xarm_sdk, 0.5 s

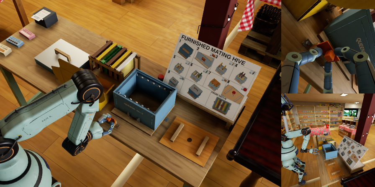R 436 -77 45, 94 7 -35, 24 -85 46, 30, tips 0 -23 147, 20 12 146, -20 12 147. Base. Camera -90 -728 1284, 48 40 -78, 64 -77 0
arm.set_servo_cartesian([435.6, -77.2, 45.4, 126.7, -54.6, 63.0])
arm.set_gripper_position(180)
arm.move_thumb(0.0, -22.9, 146.7)
arm.move_index(19.9, 11.7, 146.4)
arm.move_middle(-20.2, 11.6, 146.7)
base.move(0.0, 0.0, 0.0)

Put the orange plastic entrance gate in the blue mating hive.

arm.set_servo_cartesian([435.6, -77.3, 48.5, 126.0, -54.4, 63.6])
arm.move_index(19.5, 11.7, 146.8)
arm.move_middle(-20.4, 11.7, 146.8)
